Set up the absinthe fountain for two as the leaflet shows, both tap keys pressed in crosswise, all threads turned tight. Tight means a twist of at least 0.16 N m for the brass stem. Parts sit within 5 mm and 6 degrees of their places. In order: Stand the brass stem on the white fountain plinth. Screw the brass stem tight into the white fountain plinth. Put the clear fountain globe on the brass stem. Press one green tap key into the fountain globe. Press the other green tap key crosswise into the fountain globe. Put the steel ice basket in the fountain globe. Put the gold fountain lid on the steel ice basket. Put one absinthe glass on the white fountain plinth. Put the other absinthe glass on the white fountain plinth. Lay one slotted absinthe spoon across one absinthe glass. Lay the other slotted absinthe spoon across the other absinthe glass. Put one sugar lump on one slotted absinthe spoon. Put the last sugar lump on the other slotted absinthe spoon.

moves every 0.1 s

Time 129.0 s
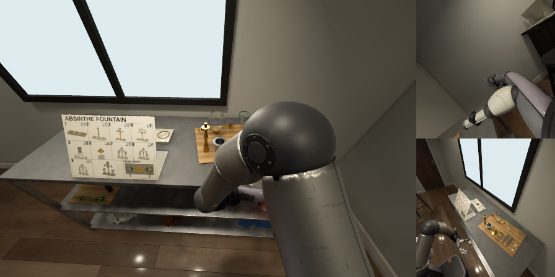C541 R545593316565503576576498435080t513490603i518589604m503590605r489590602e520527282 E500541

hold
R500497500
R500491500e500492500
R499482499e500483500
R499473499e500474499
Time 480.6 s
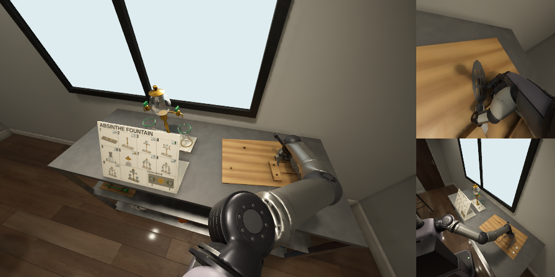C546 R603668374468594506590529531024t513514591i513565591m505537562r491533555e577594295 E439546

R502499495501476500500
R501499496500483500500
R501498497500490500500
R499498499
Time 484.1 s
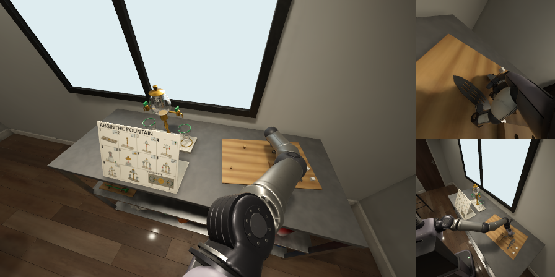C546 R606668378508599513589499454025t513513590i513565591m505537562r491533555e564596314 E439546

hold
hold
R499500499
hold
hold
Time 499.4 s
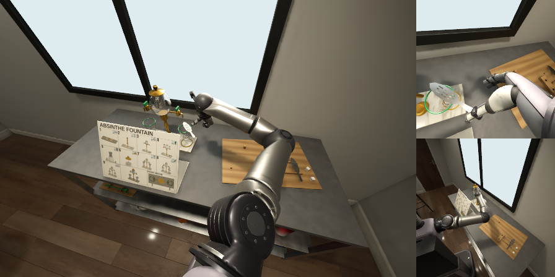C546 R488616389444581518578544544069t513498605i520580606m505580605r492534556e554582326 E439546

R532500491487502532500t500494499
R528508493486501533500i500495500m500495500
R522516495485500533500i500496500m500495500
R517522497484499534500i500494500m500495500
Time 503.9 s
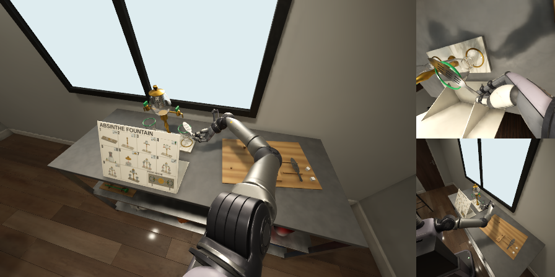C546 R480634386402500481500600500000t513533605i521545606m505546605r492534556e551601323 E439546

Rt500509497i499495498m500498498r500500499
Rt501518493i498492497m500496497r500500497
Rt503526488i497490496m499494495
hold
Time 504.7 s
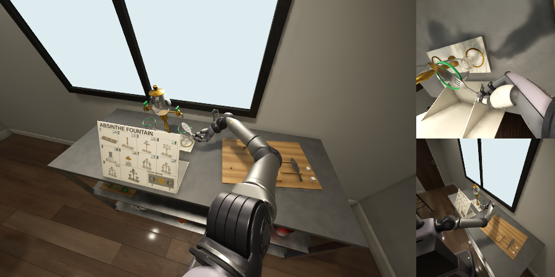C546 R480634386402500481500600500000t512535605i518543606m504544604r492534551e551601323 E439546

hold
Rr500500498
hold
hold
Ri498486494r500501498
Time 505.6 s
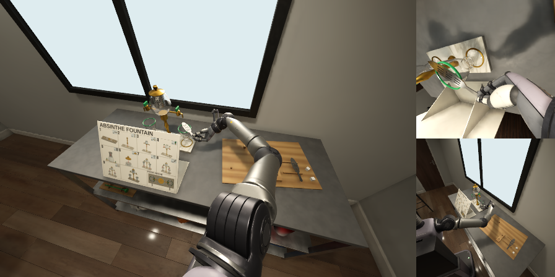C546 R480634386402500481500600500000t512535605i519544606m504544605r492535547e551601323 E439546

R492487494500509500500
R486490490500516500500
R481494486500523500500
R477495485500528500500e524502478
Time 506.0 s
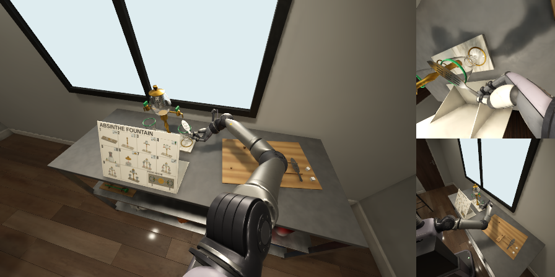C546 R476631384400500495500600500000t513535605i519543606m506544605r492536547e556602319 E439546

R473497486501531500500e521495483
R471497487501532500500e516487491
R469498488501532501500
R468498489500531502500e501486506
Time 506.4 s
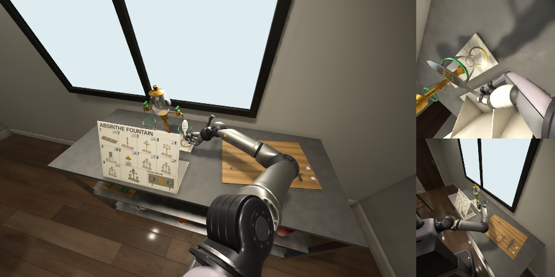C546 R468631382404502529502600501000t513535605i519544606m506544605r492536547e561600315 E439546

R471497491500526502500
R476496493500521502500
R485497496500514502500
R492498498
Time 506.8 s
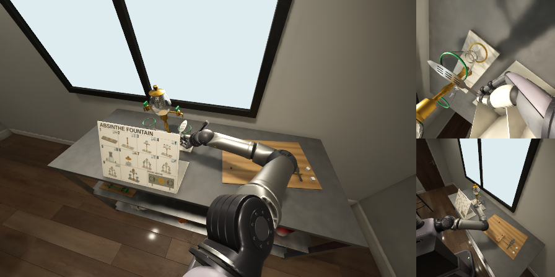C546 R461630381415500552500600500000t513535605i519544606m506544605r492536547e559598318 E439546

hold
hold
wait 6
R499500500
hold
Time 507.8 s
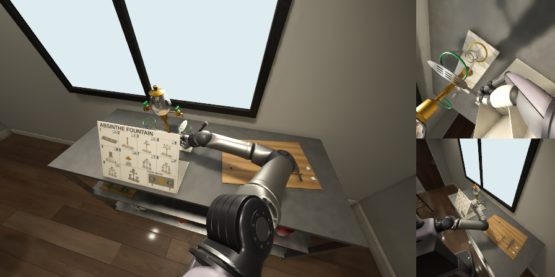C546 R460630381416500555500600500000t513535605i519544606m506544605r492536547e559599318 E439546

hold
R499499499
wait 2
R499502498499503499500
R500506497499505499500
R500509497498505499500
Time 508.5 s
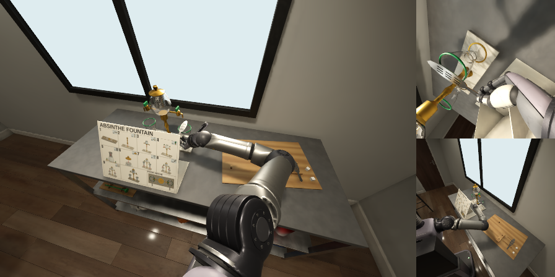C546 R460631381417501556500600499000t513535605i519544606m506544605r492536547e558599318 E439546

R500510497499503499500
hold
hold
R499501499
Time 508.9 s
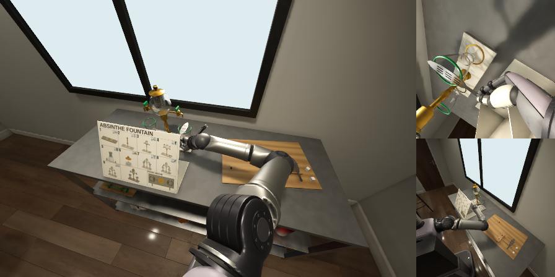C546 R460634380419502558501600498000t513535605i519544606m506544605r492536547e558600318 E439546

Ri497487495
hold
hold
R500500500
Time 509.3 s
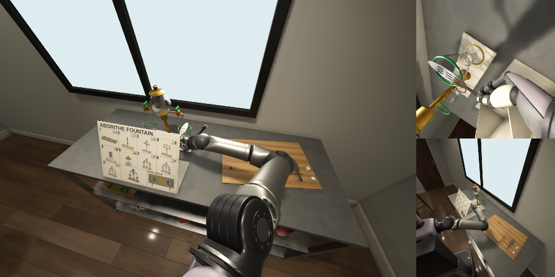C546 R460634380419502558501600498000t513535605i519544606m506544605r492536547e558600318 E439546

hold
hold
R500500499
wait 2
Rt502512496i499493498m499496499
Rt500501500i500501500m500499500
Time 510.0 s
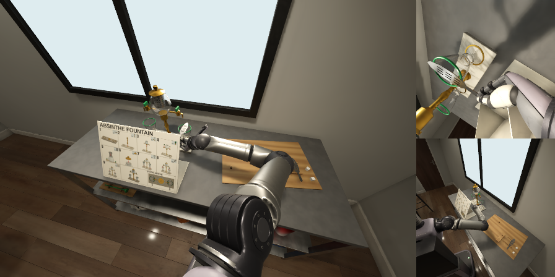C546 R460634380419502558501600498000t513535605i519544606m506544605r492536547e558600318 E439546

Rt500499500m500501500
Rt500498499i500503500m500503499
Rt500497499i500505500m500505499
Rt501494499i500511500m500508500r500499502
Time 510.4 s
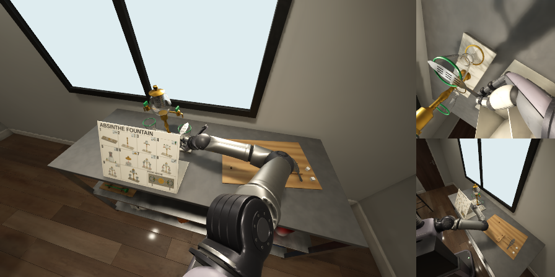C546 R460634380419502558501600498001t512531605i519544606m506547604r492536547e558600318 E439546

Rt501491499i500515499m500508501r500499504
Rt500493500i501513500r500499504
Rt500496500i501504499r500499505
Rt500499500r500499504
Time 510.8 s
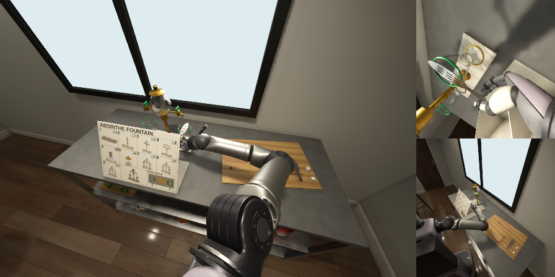C546 R460634380419502558501600498019t513524604i519558606m506554605r492535551e558600318 E439546

Rr500499504
Rr500500502
R503500496
R510499491
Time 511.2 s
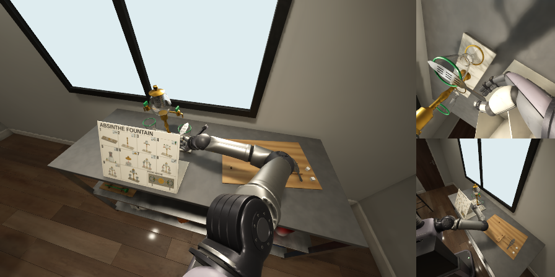C546 R461634380419502558501600498018t513524604i519555605m506555605r492534555e558600318 E439546

R518499486
R523499482
R521498484
hold
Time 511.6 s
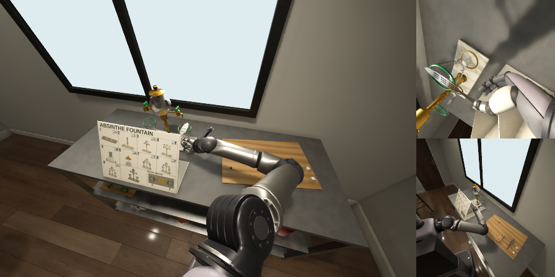C546 R467634375419502558501600498018t513524604i519555605m506555605r492534555e564602312 E439546

R505499495
hold
hold
hold
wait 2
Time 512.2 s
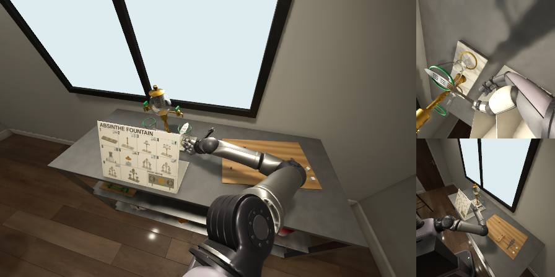C546 R468634375419502558501600498018t513524604i520555605m506555605r492534555e565602310 E439546

Rt500499501i501501501
Rt500492502i500510502m499493495
Rt499480502i497522502m498483480
Rt500471499i494529498m499482465
Rt500473497i495524496m500489467
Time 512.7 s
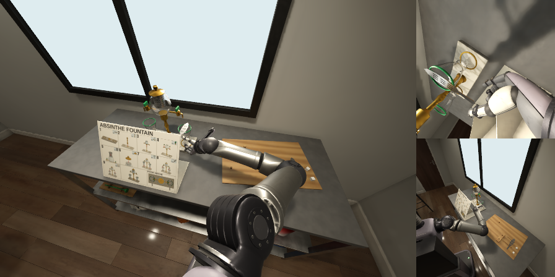C546 R468634375419502558501600498043t512502606i516580607m504536579r492534555e565602310 E439546

Rm501498477
Ri497507497m501500493
Ri498505498m500500496
Rm500500498
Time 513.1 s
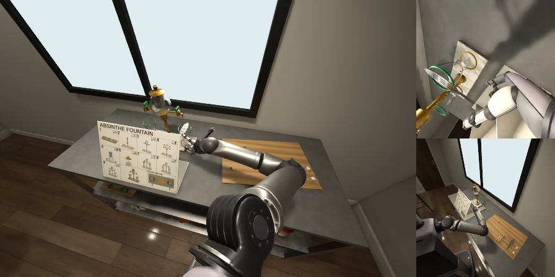C546 R468634375419502558501600498058t512490603i513585605m505536564r492534555e565602310 E439546

B500500498
B500503487
B501507470
B501510453
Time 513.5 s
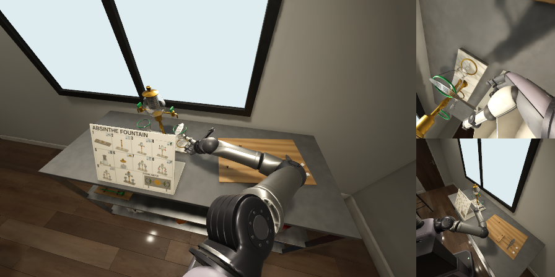C546 R468634374419502558501600498059t513490603i513586605m505536563r492534555e564602311 E439546

B501511443
B501512440
B502512444
B501509455
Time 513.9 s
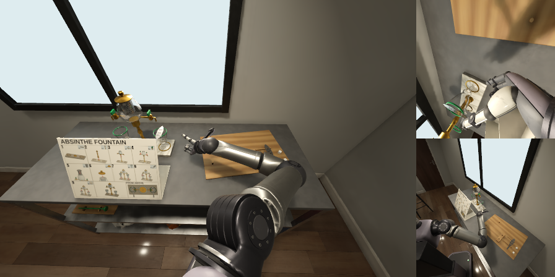C546 R468634375419502558501600498059t513490603i513586605m505536563r492534555e563602312 E439546

B501506473
B500502487
B501502484
B501503469
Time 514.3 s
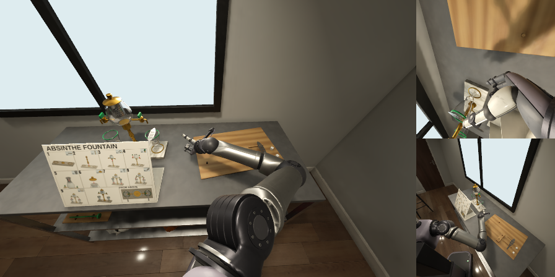C546 R468634374419502558501600498059t513490603i513587605m505536563r492534555e564602310 E439546

B502505453
B502506442
B502507440
B502506446
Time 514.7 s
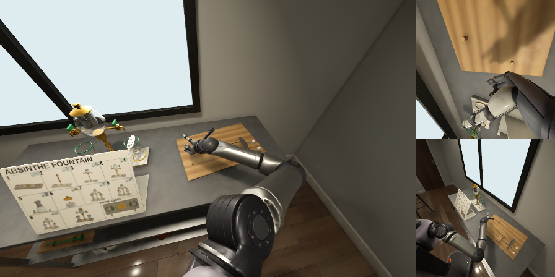C546 R468634374419502558501600498059t513490603i513587605m505536563r492534555e565602310 E439546

B502504458
R499500500 B501502476
B501501488
B502501482
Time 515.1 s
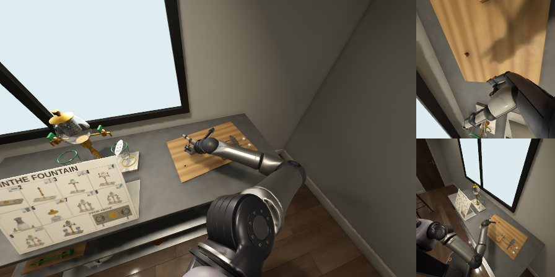C546 R468634375419502558501600498059t513490603i513587604m505536563r492534555e565602310 E439546

B504501465
B506501450
B507502442
B507502441
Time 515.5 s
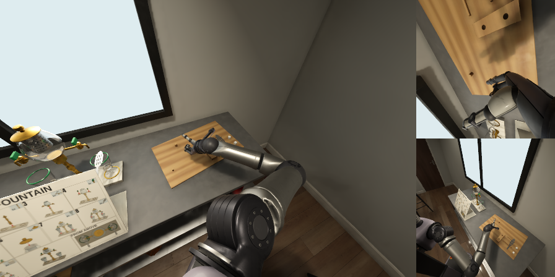C546 R468634374419502558501600498060t513490603i513587604m505536563r492534555e563602311 E439546

B506502448
B504501462
B502500480
B502500487
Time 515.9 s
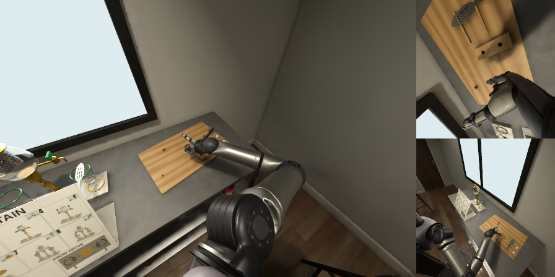C546 R468634375419502558501600498060t513490603i513588604m505536563r492534555e565602310 E439546

B505500478
B509501462
B512500448
B513500441
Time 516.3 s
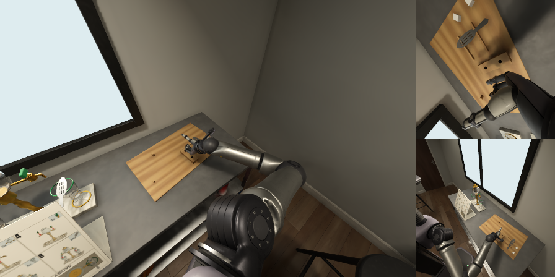C546 R468634375419502558501600498060t513490603i513588604m505536563r492534555e564602311 E439546

B513500442
B511501451
B507500466
B503500485
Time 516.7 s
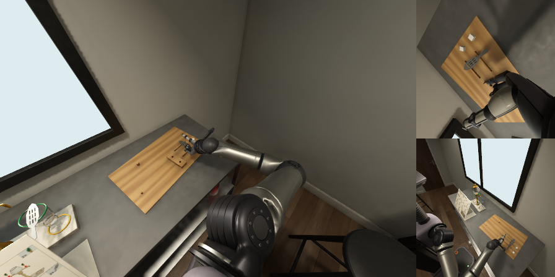C546 R469634375419502558501600498060t513490603i513588604m505536563r492534555e565602310 E439546

hold
hold
B500500500
hold
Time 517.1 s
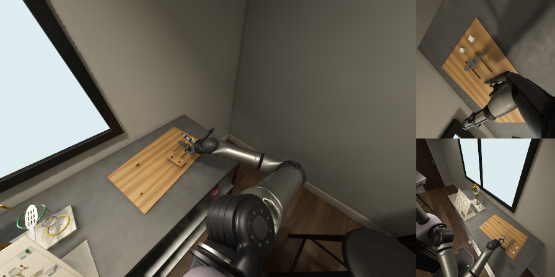C546 R468634375419502558501600498060t513490603i513588604m505536563r492534555e565602310 E439546

hold
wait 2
R500501500500497496500t500503501i500499500
R501502502499493491500t500505501i500496501
R502504505499488484500t500510502i500495501m500500499
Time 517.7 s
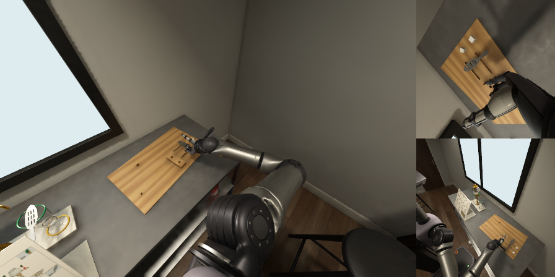C546 R469635375417505556504600498056t513492604i513584605m505536563r492534555e565600311 E439546

R502506507499484478500t500506501
R501508508499480474500t500504501
R500510507500477470500t500509501i500495501m500500498r500500498
R499511506500476469500t500502498i499502498m500501500r500500501
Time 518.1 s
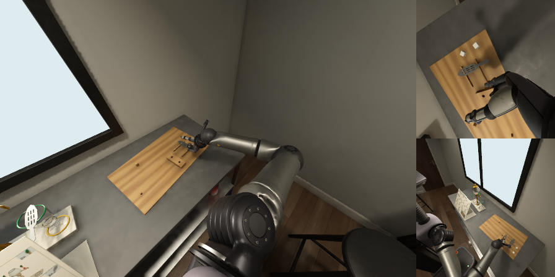C546 R469637376413524542526596500047t513498605i513579607m505536562r492534555e561591319 E439546

R499511506501475468500t500502495i500500495m500500501r500500501
R498512506502476468500t500500493i500499490r500500501
R497512506504475468500t500501494i500496489
R496512506506476468500t500503493i500500493
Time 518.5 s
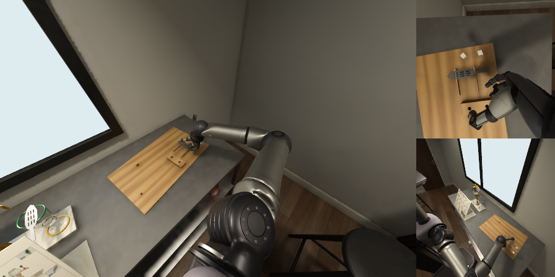C546 R469643378420557517559579516039t513503599i513574599m505536563r492534556e552584328 E439546

R496513507507476469500t500505493i500497494
R495512509508476470500t500505493i500496494
R495512511508477472500t500505495i500495495
R495511513509477473500t500505498i500496498
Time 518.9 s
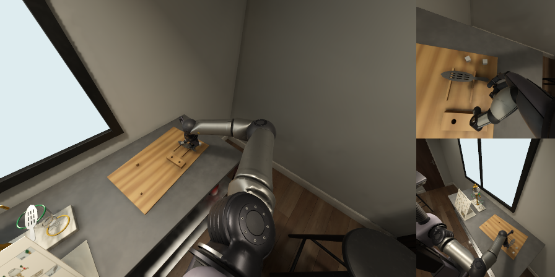C546 R469648380440580503574554539032t513509591i513569592m505536563r492534556e540578334 E439546

R495511515510477474500t500503500i500498500
R495510518511477475500t500507499i501493499m500500498r500500498
R495509521512476476500t500502500i500498500m500501500r500499500
R495508525512476477500t501506499i501494499m500500499r500500499
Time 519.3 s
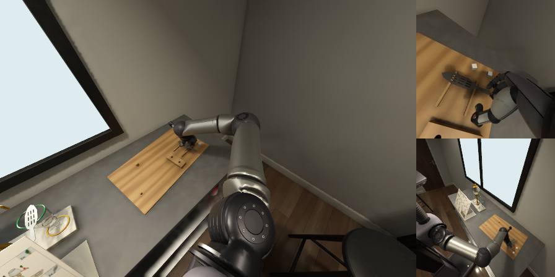C546 R468652385461592501574531560024t513514591i513565591m505536562r492534555e528575338 E439546

R496507528512477478500t500499500i500502500m500500501r500500501
R496506526511481482500
R497504521509485486500t500497500
R499502513506491492500
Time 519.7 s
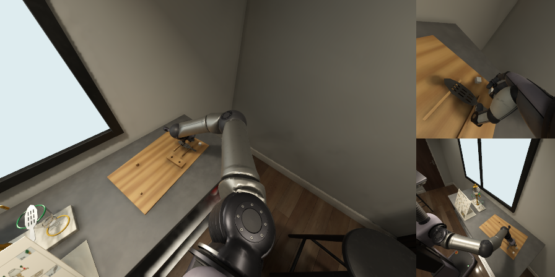C546 R468655395484599506559504580024t513514590i513566591m505536562r492534555e518574339 E439546

hold
R500499502
hold
hold
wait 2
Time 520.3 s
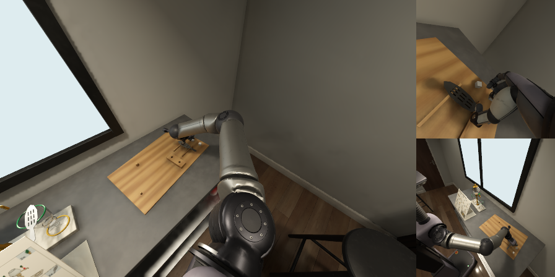C546 R468655397487599509556500583025t513513590i513566591m505536562r492534555e517574339 E439546

hold
hold
hold
R501499499
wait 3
R497505499
R494512499500501500500
R492519500
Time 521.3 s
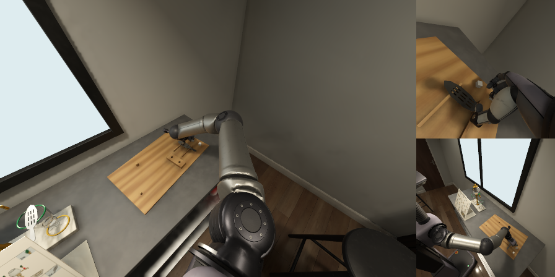C546 R467656397487599509556500583025t513513590i513566591m505536562r492534555e515574339 E439546

R492522500
R494522501
R496521500
R497518500
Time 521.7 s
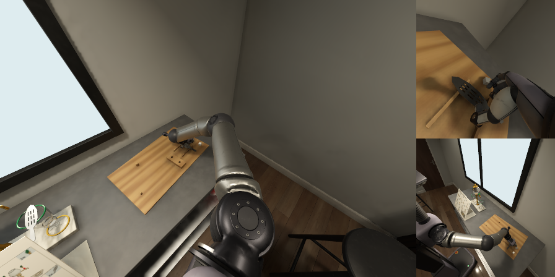C546 R465664397487599509557500582025t513513590i513566591m505536562r492534555e509577339 E439546

R499515500
R499510500
R500505499
hold
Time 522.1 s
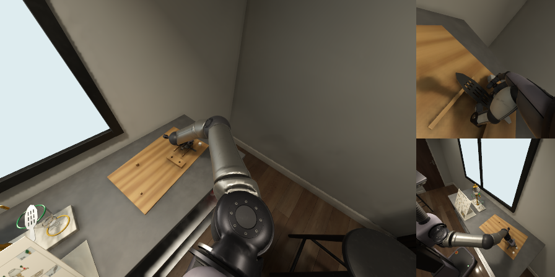C546 R465668397487599509557500582025t513513590i513566591m505536562r492534555e507579339 E439546

Rt500504500i500496500
Rt501510500i501491500
Rt500502500i500498500m500500499r500500499
Ri500498500m500501500r500500501
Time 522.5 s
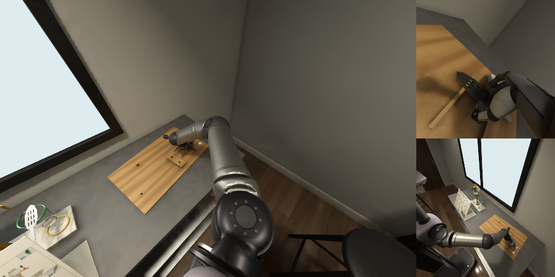C546 R465668397487599509557500582017t514519591i514560591m505536562r492534555e506579339 E439546

Ri500499500r500500501
Rt500499499i501496499m500500499r500500499
Rt500501499i501495499m500500497r500500497
Rt500503499
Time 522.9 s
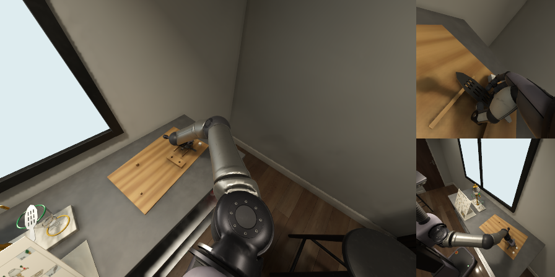C546 R465668397487599509557500582019t514516590i514558591m505537561r492534554e506579339 E439546

Ri500497500m500500497r500500497
Rt500503500i500497500m500500497
Ri500496500r500500498
Rm500500497r500500498
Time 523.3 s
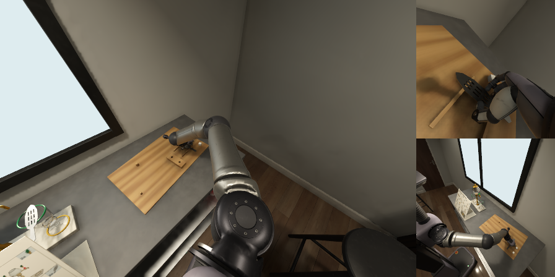C546 R465668397487599509557500582017t513518590i514558591m505537557r492534552e507579339 E439546

Rr500501498
hold
hold
R500495499
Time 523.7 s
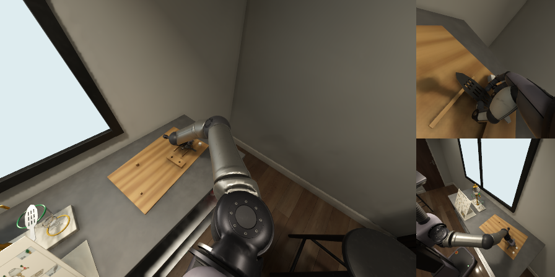C546 R465668397487599509557500582017t513518591i514558591m505537555r492535550e507579339 E439546

R500488499
R500477500
R500468499t500500499i501497498m500500501
R501463499
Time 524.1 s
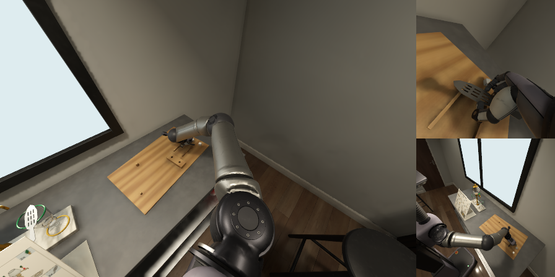C546 R465662397487599509557500582016t514518591i514557592m505537555r492535550e509576339 E439546

R501464498r500500501
R501474499i500498499m500500501
R500485499
hold
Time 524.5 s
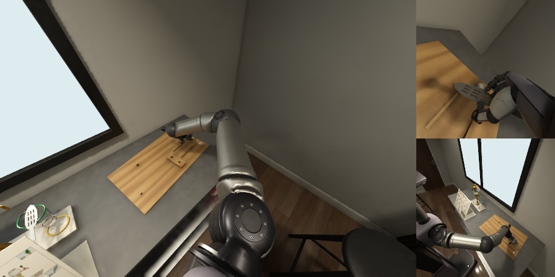C546 R465653397487599509557500582017t514517590i514557591m505537557r492535550e513573339 E439546

hold
hold
R495489495501499500500
R489477489501496501500
R481460482501492501500
